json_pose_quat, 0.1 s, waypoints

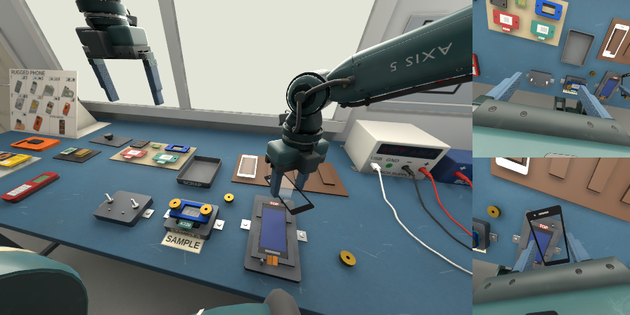R 397 -34 82, 0 0 -100, 55 -83 0, 57. L 419 327 258, 0 0 -100, 0 -100 0, 110. Base. Head 13 35. Camera 115 21 348, 80 19 -57, 23 -97 0
{"right": {"position": [0.397, -0.034, 0.082], "rotation": [0.001, 0.958, 0.287, -0.001], "gripper": 0.057}, "left": {"position": [0.419, 0.327, 0.258], "rotation": [0.000, -1.000, -0.001, 0.000], "gripper": 0.110}, "base": [0.000, 0.000, 0.000], "head": [0.235, 0.606]}

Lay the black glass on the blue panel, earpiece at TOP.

{"right": {"position": [0.372, -0.027, 0.075], "rotation": [-0.004, 0.997, 0.082, -0.001], "gripper": 0.054}, "head": [0.236, 0.597]}
